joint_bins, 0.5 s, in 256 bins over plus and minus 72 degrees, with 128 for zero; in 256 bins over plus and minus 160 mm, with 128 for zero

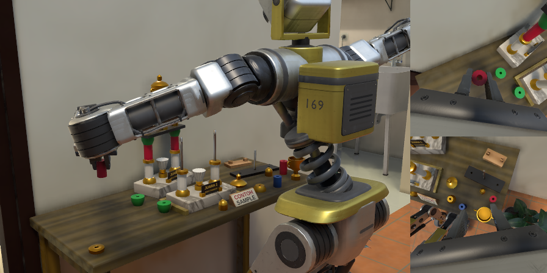R joints 38 111 -54 137 90 -44 4, 318 -341 207, 37 20 -91, 48 -88 0, 50. L joints 46 66 -55 100 80 -50 -12, 515 287 146, 47 -37 -80, -62 -78 0, 27. Torso joints 367. Base. Camera -617 893 532, 72 -65 -24, -67 -74 -1

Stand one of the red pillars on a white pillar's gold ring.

128 128 128 128 128 128 128 116 137 126 131 161 118 110 157 0 128 128 128 128
